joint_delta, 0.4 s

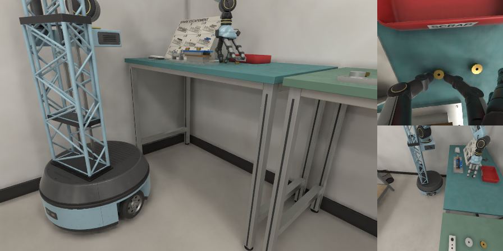R joints 50 44 -5 93 5 44 65, 497 -581 874, 0 0 -100, -53 -85 0, 21, tips 0 -27 175, 30 126 155, 0 18 177, -30 126 156. Torso joints 481. Base. Camera -734 -1065 951, 81 47 -35, 50 -86 1

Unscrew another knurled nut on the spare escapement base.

R500500500500500500500512t500498500i500499501m500509501r500499501 B500500500
